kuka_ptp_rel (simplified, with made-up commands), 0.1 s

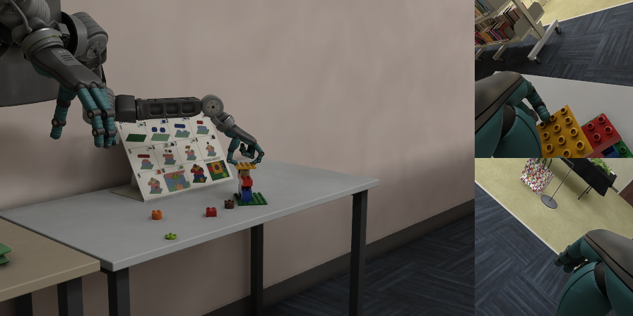R joints 44 47 -22 113 46 -96 31, 563 -298 1137, 0 0 -100, 100 0 0, 96, tips 15 -12 123, 21 106 124, 4 106 125, -13 107 122. L joints -38 33 54 93 50 -55 -2, 240 745 857, 0 0 -100, -78 -63 0, 30, tips 16 -16 108, 16 -77 110, 6 -45 63, -10 -44 55. Torso joints 403. Base. Camera 1295 -1034 1308, -51 84 -20, 85 52 0

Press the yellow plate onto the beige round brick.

L: PTP_REL {A1 0.05, A2 -0.08, A3 -0.01, A4 -0.25, A5 0.37, A6 0.39, A7 -0.60}
L: GRIP(14.9)
